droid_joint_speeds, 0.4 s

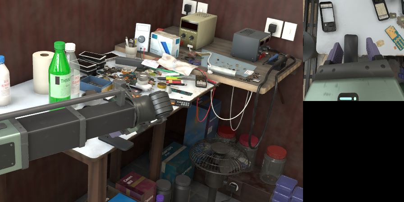R joints 18 127 133 50 -102 63, 682 -67 61, 3 77 -63, 97 14 22, 64. Torso joints 457. Base. Camera -282 -785 709, 77 48 -42, 56 -82 9

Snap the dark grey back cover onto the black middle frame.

[-0.03, -0.002, -0.002, -0.26, 0.00, 0.54, 0.32, 0.000, 0.000, 0.000, 0.000]
